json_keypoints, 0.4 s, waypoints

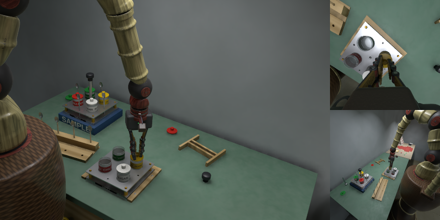R 468 -143 108, 0 0 -100, 81 -59 0, 13. Base. Camera -297 -838 896, 69 52 -50, 64 -77 8
{"arm": {"points": [468.2, -143.4, 227.8, 455.1, -133.7, 107.8, 481.6, -153.0, 107.8]}, "base": [0.0, 0.0, 0.000]}

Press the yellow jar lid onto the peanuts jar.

{"arm": {"points": [468.1, -143.3, 226.1, 449.2, -129.5, 106.1, 487.2, -157.1, 106.1]}, "base": [0.1, 0.1, 0.000]}
